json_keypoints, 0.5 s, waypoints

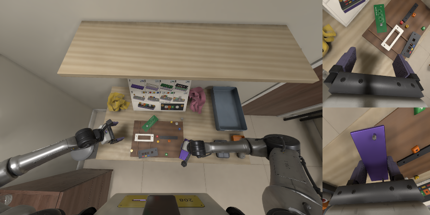R 223 -170 54, 1 13 -99, 38 91 13, 52. L 319 264 163, 30 -57 -77, -88 -47 0, 94. Base. Head 0 69. Camera 216 0 832, 36 0 -93, 0 -100 0
{"right": {"points": [222.1, -185.8, 173.3, 209.5, -202.4, 49.9, 236.9, -137.0, 59.0]}, "left": {"points": [282.7, 332.1, 254.9, 268.9, 237.3, 162.8, 369.4, 291.2, 162.9]}, "base": [0.0, 0.0, 0.000], "head": [-0.001, 1.200]}

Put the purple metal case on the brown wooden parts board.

{"right": {"points": [279.4, -117.7, 179.7, 258.2, -127.4, 57.9, 307.6, -90.5, 62.1]}, "left": {"points": [283.2, 332.1, 255.2, 269.3, 237.4, 163.1, 369.8, 291.3, 163.2]}, "base": [0.0, -0.2, 0.000], "head": [-0.003, 1.200]}
